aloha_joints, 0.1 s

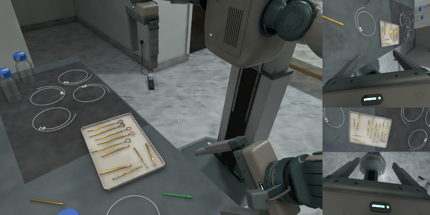R joints 95 17 -72 119 -76 105 -76, 442 -11 1087, 0 0 -100, 0 -100 0, 128. L joints 18 87 -23 109 126 -67 16, 475 414 970, 13 -67 -73, 5 -73 68, 128. Torso joints 691. Base. Camera 736 648 1425, -38 -70 -61, -88 48 0
[0.322, 1.520, -0.401, 1.895, 2.191, -1.163, 0.275, 1.00, 1.656, 0.296, -1.249, 2.069, -1.327, 1.833, -1.324, 1.00, 0.691, 0.000, 0.000, 0.000]

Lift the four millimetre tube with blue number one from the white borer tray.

[0.460, 1.388, -0.581, 1.857, 2.367, -1.012, 0.226, 1.00, 1.656, 0.297, -1.248, 2.069, -1.327, 1.833, -1.324, 1.00, 0.691, 0.000, 0.000, 0.000]
